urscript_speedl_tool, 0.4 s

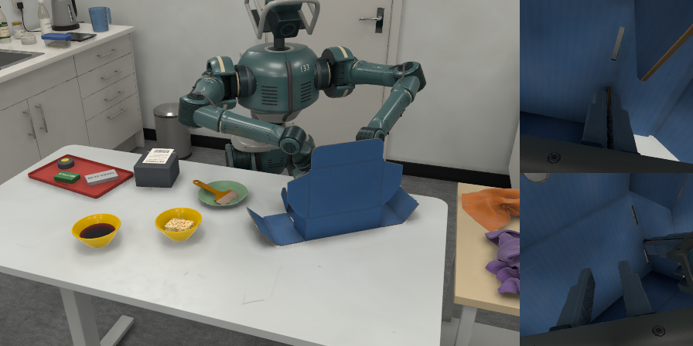R 189 739 1281, 53 85 5, 84 -53 9, 27. L 307 784 1275, 5 98 -19, 96 1 28, 2. Base. Camera 811, -1 46 89, 100 2 0

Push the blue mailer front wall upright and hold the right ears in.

speedl(in_tool([0.017, -0.025, -0.085, 0.22, -0.17, 0.61]), a=5) # right
rq_move(58) # right
speedl(in_tool([0.000, 0.000, 0.000, 0.00, 0.00, 0.00]), a=5) # left
rq_move(255) # left
set_base([0.000, 0.000, 0.000])
